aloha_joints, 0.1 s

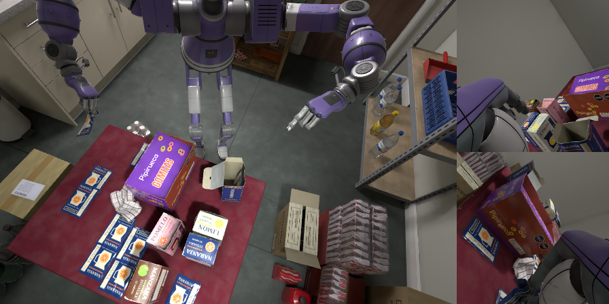R joints 64 128 -78 118 21 28 23, 332 -477 178, 48 -20 -86, 60 79 15, 0, tips 15 38 124, 18 52 126, 6 45 63, -10 43 55. L joints -25 112 55 91 157 -51 -67, 542 238 321, 18 -38 -91, -38 82 -42, 72, tips 15 12 123, 15 -105 124, 7 -44 74, -10 -40 66. Torso joints 379. Base. Camera 930 -70 877, -49 11 -87, 12 99 7
[-0.430, 1.956, 0.962, 1.596, 2.741, -0.883, -1.176, 0.75, 0.015, 0.012, 0.123, 0.015, -0.105, 0.124, 0.007, -0.044, 0.074, -0.010, -0.040, 0.066, 1.114, 2.231, -1.359, 2.068, 0.375, 0.484, 0.404, 0.00, 0.015, 0.038, 0.124, 0.018, 0.052, 0.126, 0.006, 0.045, 0.063, -0.010, 0.043, 0.055, 0.379, 0.000, 0.000, 0.000]

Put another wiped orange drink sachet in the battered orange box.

[-0.435, 1.957, 0.962, 1.594, 2.743, -0.882, -1.180, 0.75, 0.015, 0.012, 0.123, 0.015, -0.106, 0.124, 0.007, -0.044, 0.074, -0.010, -0.040, 0.066, 0.984, 2.384, -1.184, 2.077, 0.440, 0.599, 0.654, 0.00, 0.016, 0.054, 0.118, 0.019, 0.033, 0.118, 0.006, 0.045, 0.063, -0.010, 0.043, 0.055, 0.379, 0.000, 0.000, 0.000]
